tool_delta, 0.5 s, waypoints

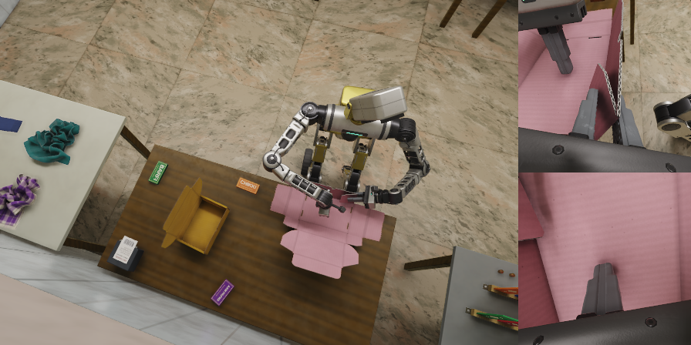R 245 1644 363, 18 98 -3, -23 1 -97, 0. L 363 1617 418, -89 44 10, 28 35 90, 18. Base. Camera 2440, -5 94 33, 100 6 0

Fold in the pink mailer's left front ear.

R494496517503499500500 L498499501500500499487 B500500500
